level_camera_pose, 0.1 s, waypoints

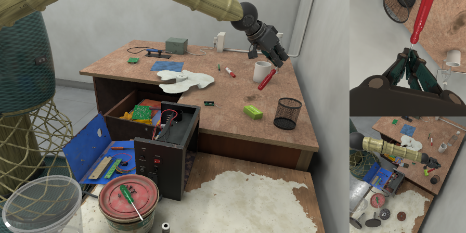R 390 291 929, 72 66 21, -35 10 93, 4. Camera 639, 1 50 86, 100 -2 0
R598573482572566521465510593004

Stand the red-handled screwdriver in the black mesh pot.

R604569479586546522471509595000
